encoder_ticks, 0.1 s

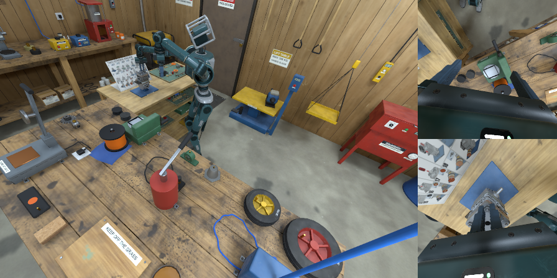R joints 76 41 -62 74 -106 105 113, 556 -296 1076, 0 0 -100, -99 -11 0, 12. L joints 151 56 -118 87 -59 115 -150, 390 357 1351, 0 0 -100, 0 100 0, 110. Torso joints 487. Base. Camera 433 1571 1887, -26 -67 -69, -96 25 12
2914,2514,1343,2894,846,3239,3329,12,3764,2686,701,3043,1379,3357,344,110,487,0,0,2048

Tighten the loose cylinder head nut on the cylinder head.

2901,2508,1367,2894,829,3251,3662,0,3765,2686,701,3043,1379,3357,344,110,487,0,0,2048
